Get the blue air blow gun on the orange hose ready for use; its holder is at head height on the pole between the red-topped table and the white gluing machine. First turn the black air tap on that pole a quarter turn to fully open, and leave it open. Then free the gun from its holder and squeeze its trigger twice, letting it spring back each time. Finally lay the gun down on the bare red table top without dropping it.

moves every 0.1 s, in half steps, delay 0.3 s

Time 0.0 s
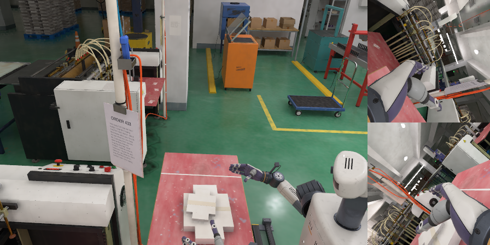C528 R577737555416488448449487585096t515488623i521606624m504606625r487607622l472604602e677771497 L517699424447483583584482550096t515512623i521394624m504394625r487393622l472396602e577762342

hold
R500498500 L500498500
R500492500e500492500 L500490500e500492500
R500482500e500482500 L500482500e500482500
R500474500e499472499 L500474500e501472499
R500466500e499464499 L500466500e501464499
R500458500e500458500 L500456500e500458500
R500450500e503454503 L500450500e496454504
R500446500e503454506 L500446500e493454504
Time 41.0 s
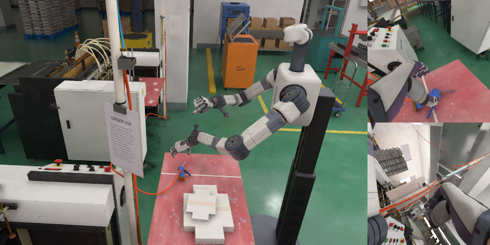C528 R515669600418539459494422438000t521544580i518547624m506544574r490540566l478539560e602689700 L499750620502594534600500492075t515498625i521409626m504408625r488408621l472407608e566682534

hold
hold
hold
hold
hold
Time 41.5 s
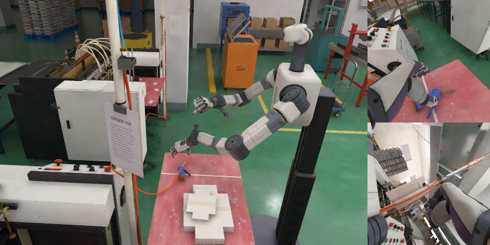C528 R515669600418539459494422438000t521544580i518547624m506544574r490540566l478539560e602689700 L499750620503594534600500492075t515498625i521409626m504408625r488408621l472407608e566682534

done
